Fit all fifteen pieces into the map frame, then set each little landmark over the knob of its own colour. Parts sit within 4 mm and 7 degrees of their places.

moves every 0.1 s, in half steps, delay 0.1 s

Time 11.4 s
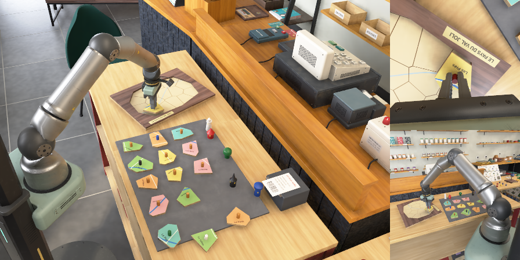C541 R457777610500600500475500403010e427664544

R499514498500502500500
R499510498
R501508497
R501506497
R501504497
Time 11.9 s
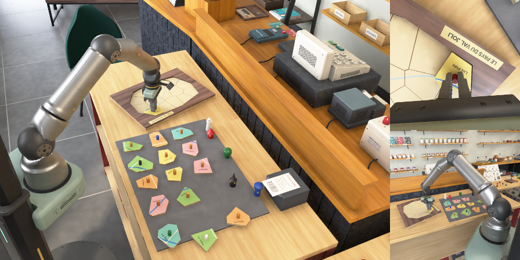C541 R457780610500600500474500403010e427666545

hold
R500500500
hold
hold
R500500500500500500520
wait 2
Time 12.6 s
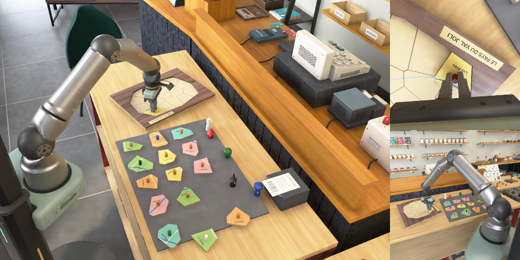C541 R457780610500600500474500403025e428666545

hold
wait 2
R501478496
R504458486
R513452458500504500500
R524460427500506500500
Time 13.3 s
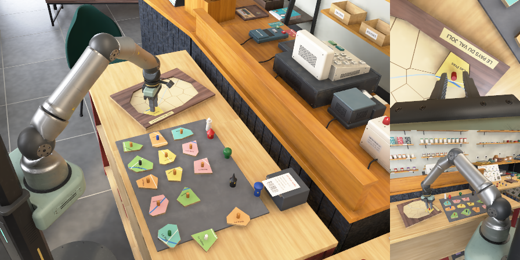C541 R458776608500600500474500403030e427663542

R529472408500508500500
R529484402500510500500
R530492399500508500500
R532496399498508501500
R530498401498510501500
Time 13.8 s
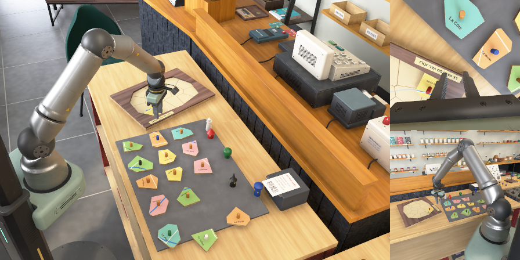C541 R465769584500600501467501406030e426652526

R530498401500510500500
R532498399500508500500
R532498399499508503500
R530498399498510501500
R530498401500510500500
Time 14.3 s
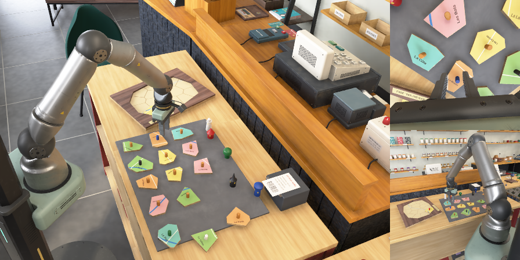C541 R474768556499600500459500409030e427646512

R530498401500508500500e499490458
R532498399500508500500
R530496401500508500500
R530498399498510501500
R530498401498510501500
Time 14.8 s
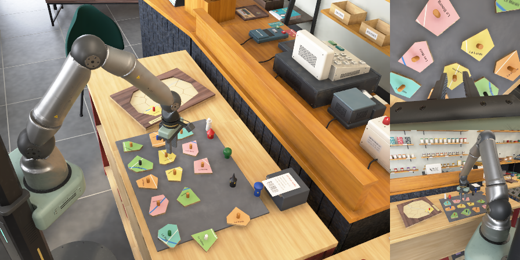C541 R482768528500600501451500413030e427644499

R530498401500508500500
R532500399500508500500
R530500399500510500500
R529502404500510500500
R527508411499508498500
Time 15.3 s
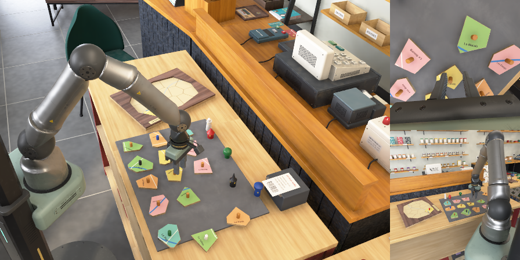C541 R491767500499600500444500417030e429645486

R522516434499506498500
R512520460
R505512484
R501504496
hold
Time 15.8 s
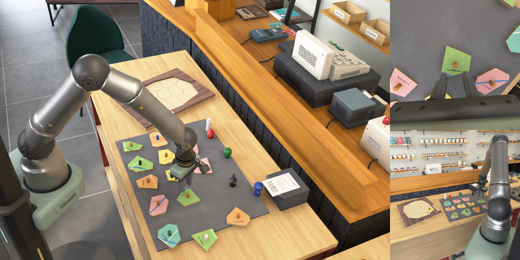C541 R496771485500600500440500420030e432648480

hold
R505514496498502501500
R508528493
R508538493500502500500
R506540494
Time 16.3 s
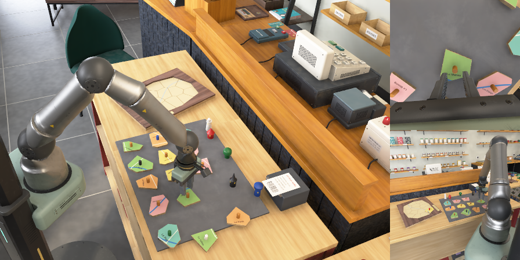C541 R497775484500600500439500421030e435650480

R504532494
R501520497
R500508500
hold
hold
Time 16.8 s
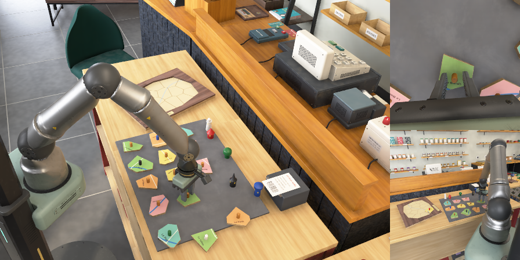C541 R497781483500600500439500421030e439654479

R500500500500502500470
hold
hold
hold
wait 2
R499476504500502500500
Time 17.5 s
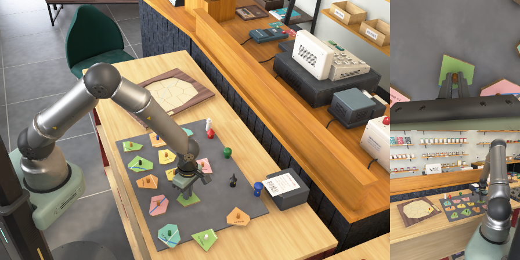C541 R497781483500600500438500421010e439654479

R496454512500506500500
R487452530500520500500
R480462547500532500500
R476474554500536500500
R478486554500538500500
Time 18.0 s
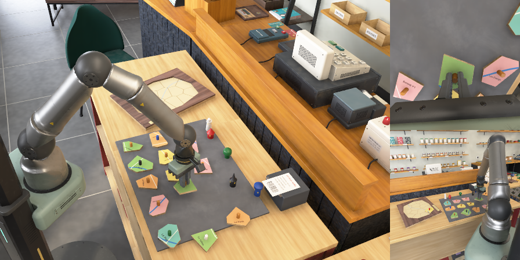C541 R494771491500600500425500434010e433648484

R478494556501538502500
R477498556501536502500
R477500556500538500500
R478500556500538500500
R477500556500538500500
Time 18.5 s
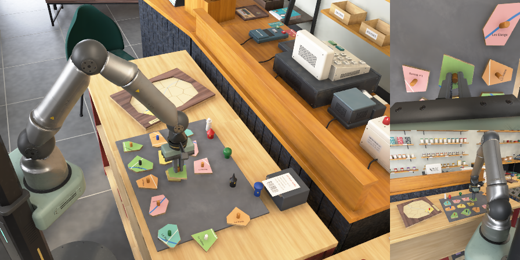C541 R488770506500600500406500465010e428644494

R477498556500538500500
R477498556500536500500
R476500554501536502500
R477500556501538502500
R478498556500538500500
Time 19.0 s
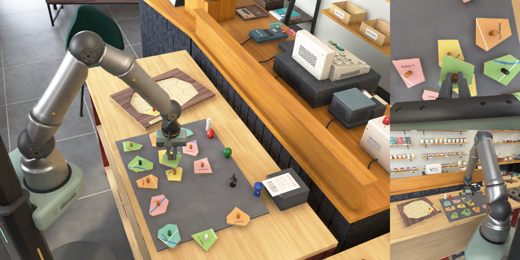C541 R481770522500600500400499501010e425643504

R477498556500538500500
R477498556500538500500
R477500556500536500500
R477500556500538500500
R477500556500538500500
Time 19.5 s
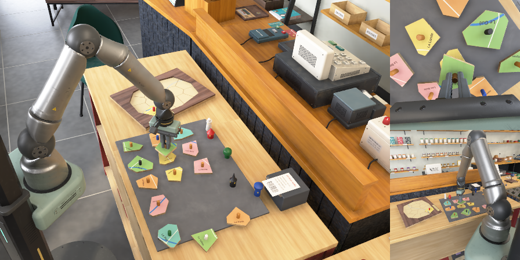C541 R475769537500600500407500537010e420643514

R478498556500538500500
R478498556500538500500
R477500556500538500500
R477500556500536500500
R476500554500536500500
